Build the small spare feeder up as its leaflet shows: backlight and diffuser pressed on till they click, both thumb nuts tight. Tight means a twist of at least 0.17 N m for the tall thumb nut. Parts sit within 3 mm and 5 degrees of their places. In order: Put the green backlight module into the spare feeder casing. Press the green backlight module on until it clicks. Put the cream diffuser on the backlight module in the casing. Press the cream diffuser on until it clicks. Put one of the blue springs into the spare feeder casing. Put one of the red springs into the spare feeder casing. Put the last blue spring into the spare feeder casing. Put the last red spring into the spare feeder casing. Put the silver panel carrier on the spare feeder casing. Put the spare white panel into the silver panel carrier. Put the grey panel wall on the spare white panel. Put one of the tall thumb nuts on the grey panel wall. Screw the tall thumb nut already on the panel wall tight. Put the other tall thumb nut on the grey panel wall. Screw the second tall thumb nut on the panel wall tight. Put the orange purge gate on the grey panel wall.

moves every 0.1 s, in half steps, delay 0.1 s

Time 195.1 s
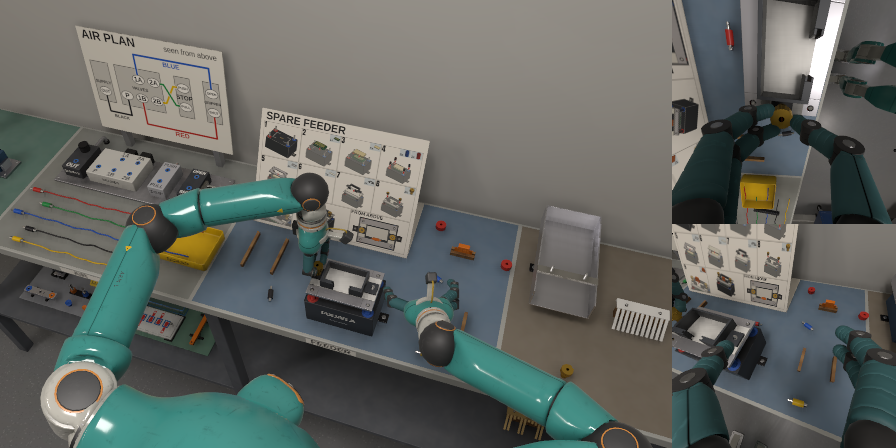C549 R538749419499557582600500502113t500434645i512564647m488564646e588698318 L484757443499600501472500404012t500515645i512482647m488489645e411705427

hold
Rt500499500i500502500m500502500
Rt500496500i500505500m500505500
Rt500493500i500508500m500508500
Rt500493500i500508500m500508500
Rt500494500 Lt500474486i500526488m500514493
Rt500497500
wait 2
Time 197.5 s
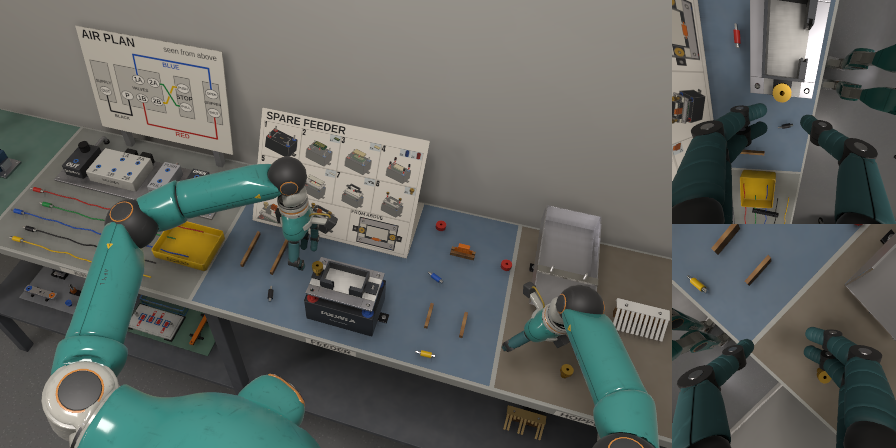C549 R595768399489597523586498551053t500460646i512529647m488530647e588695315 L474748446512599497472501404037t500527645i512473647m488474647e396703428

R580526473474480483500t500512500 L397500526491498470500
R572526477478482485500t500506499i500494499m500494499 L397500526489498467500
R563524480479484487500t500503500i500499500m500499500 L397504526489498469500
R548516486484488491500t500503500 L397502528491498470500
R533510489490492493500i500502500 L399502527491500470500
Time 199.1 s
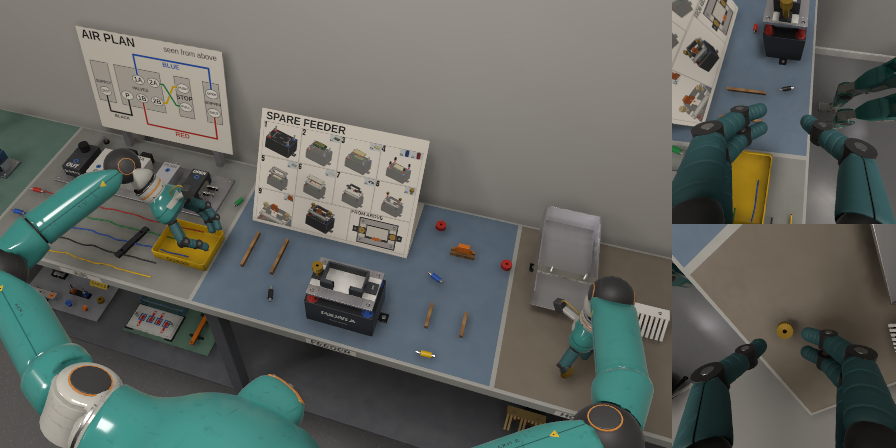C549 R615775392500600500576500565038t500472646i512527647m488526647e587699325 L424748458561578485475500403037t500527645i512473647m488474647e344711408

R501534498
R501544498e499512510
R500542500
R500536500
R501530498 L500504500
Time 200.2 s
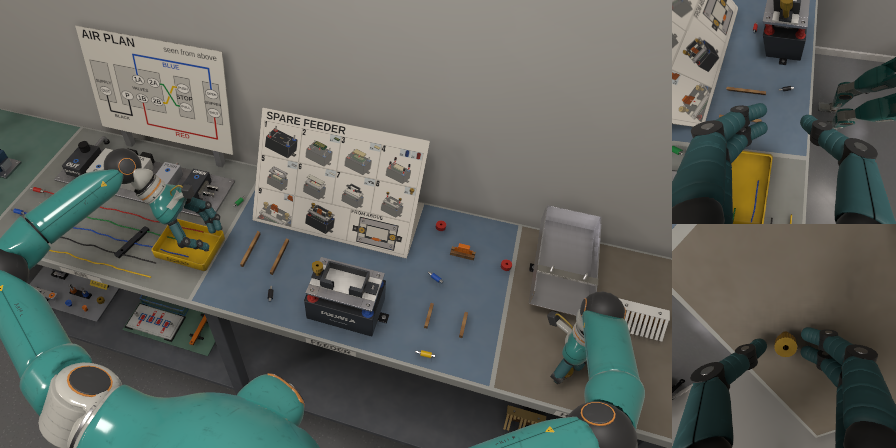C549 R615787392500600500576500565036t500473646i512526647m488526647e587704327 L424748459561578485475500403037t500527645i512473647m488474647e344711408

Rt500506500i500495500m500495500
Rt500506500i500495500m500495500
Rt500506500i500495500m500495500
Rt500506500i500495500m500495500
Rt500506500i500495500m500495500
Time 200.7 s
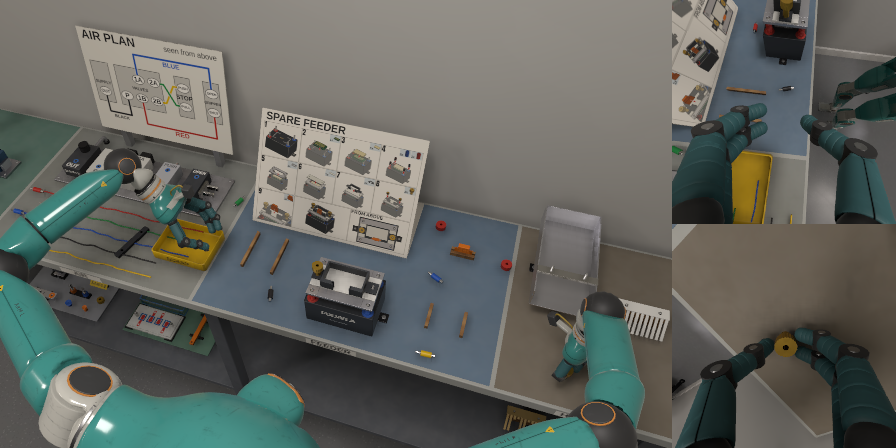C549 R615787392500600500576500565020t500482646i512519647m488519647e587704327 L424748459561578485475500403037t500527645i512473647m488474647e344711408

Rt500501500i500495500m500499500
Rt500504498i500497499m500497499
Rt500511495i500493497m500492497
Rt500518492i500489495m500488495
Rt500518492i500487495m500486495
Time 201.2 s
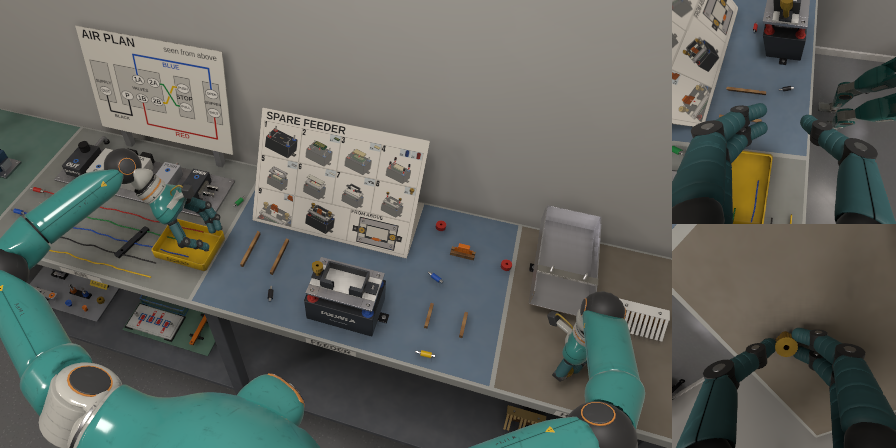C549 R615787392500600500576500565015t500484645i512517647m488517647e587704327 L424748459561578485475500403037t500527645i512473647m488474647e344711408

hold
hold
R500496500
R500494500
R502488501
R500482500
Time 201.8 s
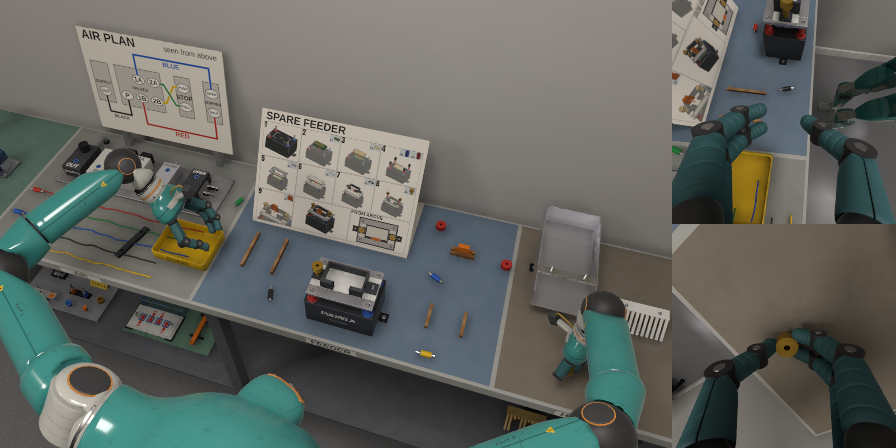C549 R616786392500600500576500565015t500485645i512517646m488517647e587703327 L424748459561578485475500403037t500527645i512473647m488474647e344711408

R500474500
R500466500
R500470500
hold
hold
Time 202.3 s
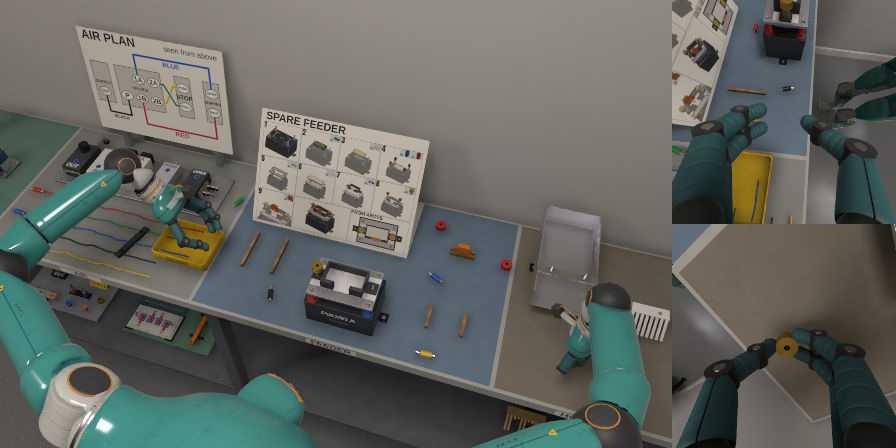C549 R615779392500600501576500565015t500485645i512517646m488517647e587701326 L424748458561578485475500403037t500527645i512473647m488474647e344711408

hold
R478494510498492499500
R454486519498482499500
R432480529500474500500
R418478533500470500500
R407474536500468500500e493480517
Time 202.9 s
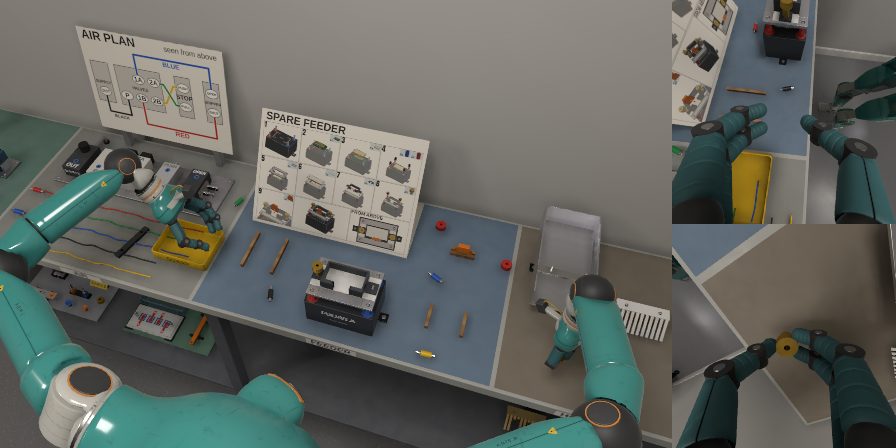C549 R605776396500600500566500576015t500485645i512517646m488517647e586698327 L424748458561578485475500403037t500527645i512473647m488474647e344711408

R402472538500464500500e490480524
R401474540499464502500e489486530
R401474540499464502500e485488535
R401472540499464502500e484488539
R399472540500464500500e480488544
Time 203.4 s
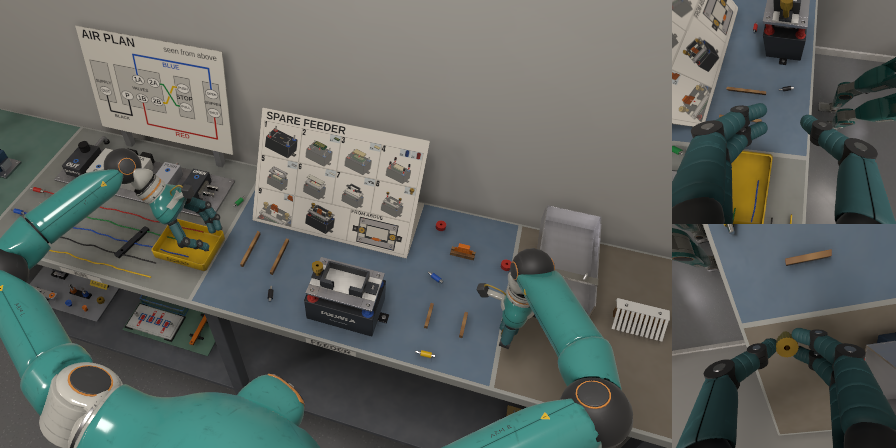C549 R581770406500600500540500591015t500485645i512517646m488517647e584695334 L424748459561578485475500403037t500527645i512473647m488474647e344711408

R400476538500464500500e476490549
R399468540502462501500
R399474540499464502500
R401476540499464502500
R401472540500464500500
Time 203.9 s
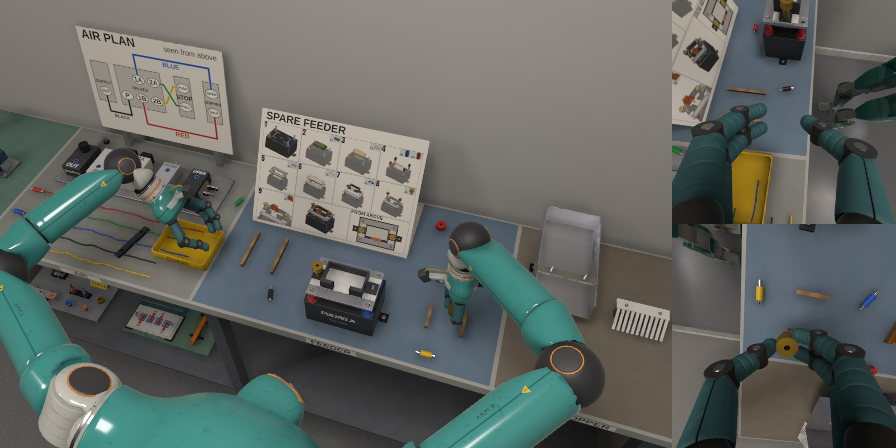C549 R551762417500600500504500600015t500485645i512517646m488517647e575692350 L424748458561578484475500403037t500527645i512473647m488474647e344711408

R402472538500464500500
R402474538500464500500e447488561
R404476537500466500500e444486558
R416480532500470500500
R430484528499474502500
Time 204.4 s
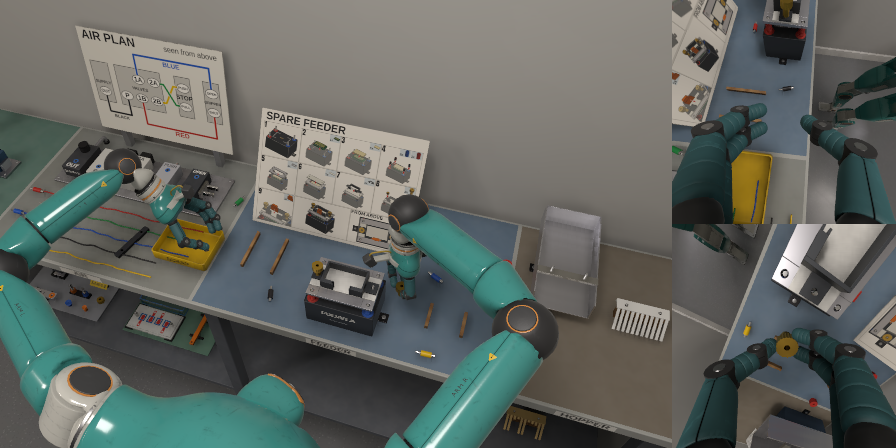C549 R527756427500600500474500597015t500485645i512517646m488517647e564690363 L424748459561578484475500403037t500527645i512473647m488474647e344711408

R452492520501482503500
R471500512502490501500
R488504505
R497502501500498500500
hold
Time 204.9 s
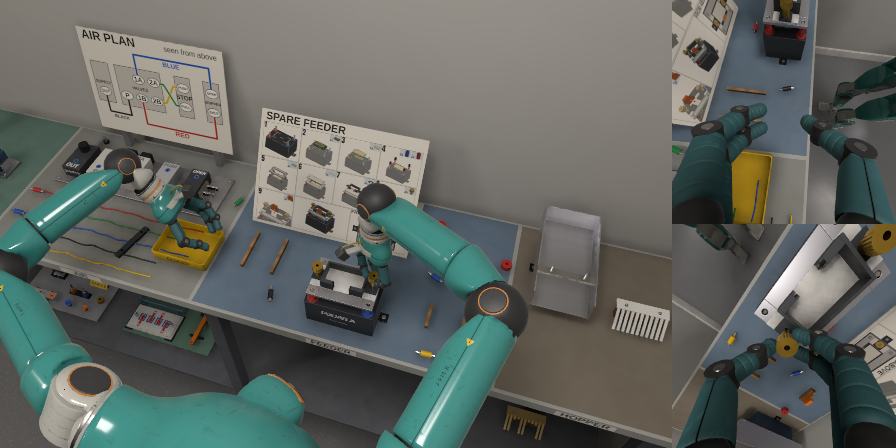C549 R516754432500600500460500592015t500485645i512517646m488517647e556690370 L424748459561578485475500403037t500527645i512473647m488474647e344711408

hold
R499506502
R499512502
R499512502
R500508500
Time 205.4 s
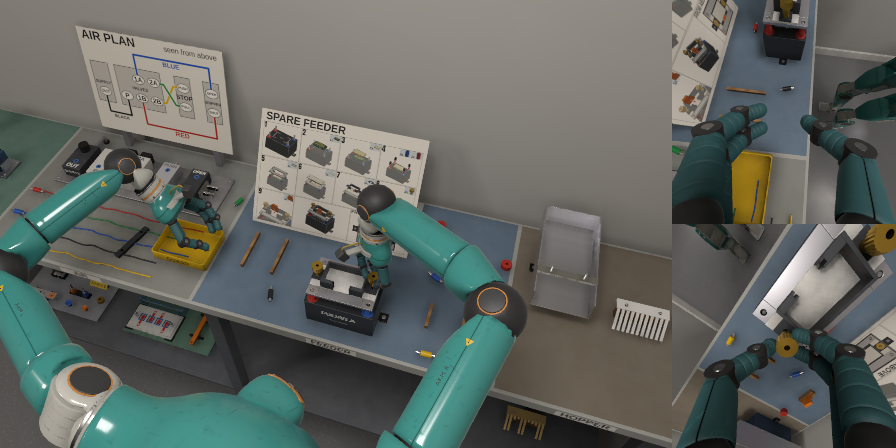C549 R516756432500600500459500591015t500485645i512517646m488517647e556691370 L424748459561578485475500403037t500527645i512473647m488474647e344711408

R500508500
R500510500
R500508500t500516494i500486495m500486495
hold
hold
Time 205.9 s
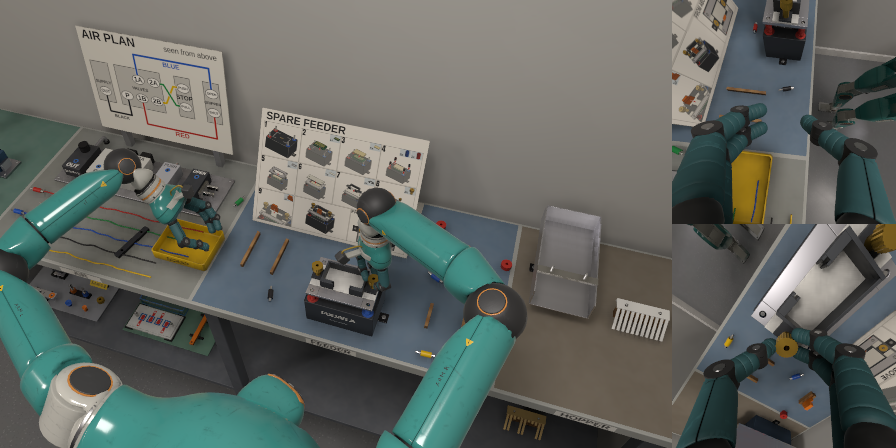C549 R516757432500600500459500591015t500485645i512516646m488517646e556692370 L424748458561578485475500403037t500527645i512473647m488474647e344711408

R500504500498520499500
R498504499498544499500
R498506499500570500500
R498506499501592498500e494486500
R498504499500604500500
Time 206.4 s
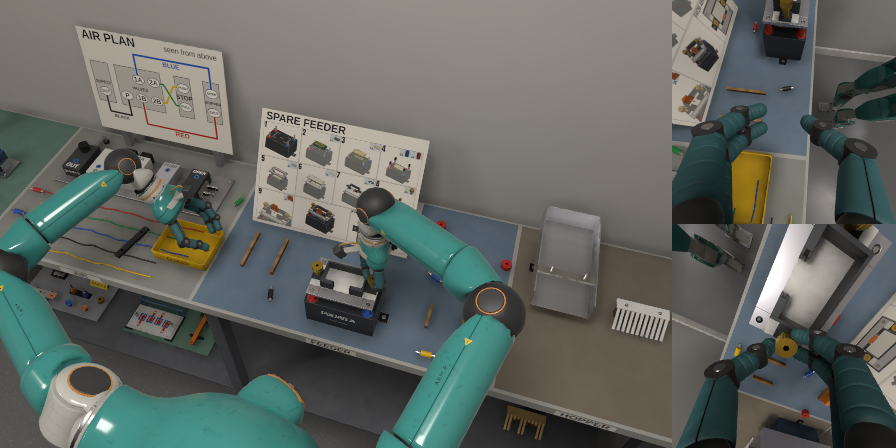C549 R515757432500600500488500599015t500484646i512516646m488516646e556691370 L424748458561578484475500403037t500527645i512473647m488474647e344711408

R496504501500606500500
R497504501500608500500
R497504501500608500500e489484501
R497504501500608500500
R497504501500606500500
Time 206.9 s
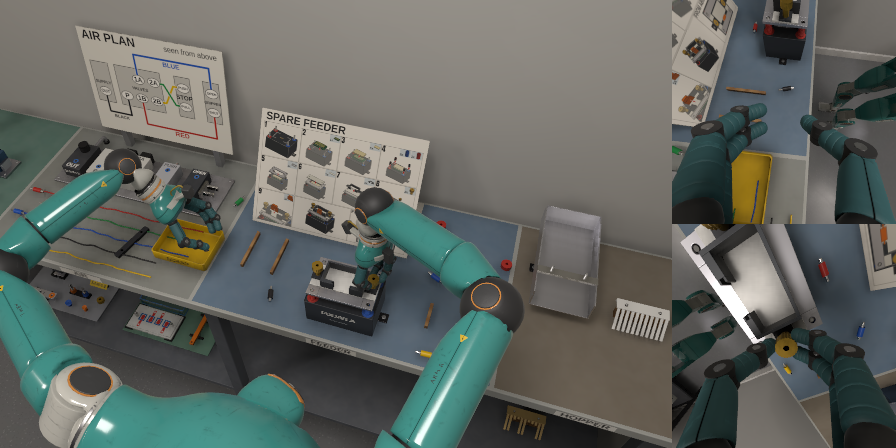C549 R515757432500600500575500566015t500484646i512516646m488516646e554687370 L424748458561578484475500403037t500527645i512473647m488474647e344711408

R497504503500608500500
R499506504500608500500
R499506502500606500500e489482503
R499504502501606498500
R499504502501606498500
